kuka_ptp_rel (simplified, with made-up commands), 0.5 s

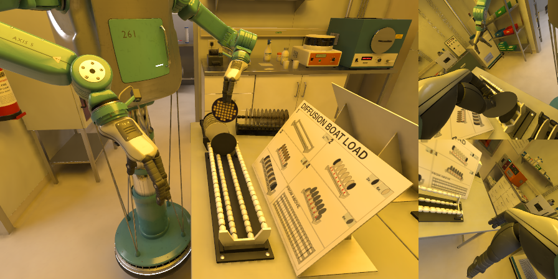R joints 85 56 -113 106 36 -48 79, 487 -274 212, 0 0 -100, 100 0 0, 96, tips 15 -12 123, 21 106 124, 4 106 125. L joints 25 54 -39 120 75 -60 -16, 355 163 244, -8 -13 -99, -48 88 -8, 0, tips 15 -41 124, 20 -52 125, 5 -53 124. Torso joints 519. Base. Camera 818 -456 517, -57 65 -50, 75 66 1

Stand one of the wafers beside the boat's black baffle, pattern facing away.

R: PTP_REL {A1 0.01, A2 0.01, A3 0.01, A4 0.11, A5 -0.06, A6 -0.11, A7 0.07}
L: PTP_REL {A1 -1.71, A2 -9.89, A3 -2.94, A4 -3.96, A5 -21.13, A6 2.32, A7 19.85}
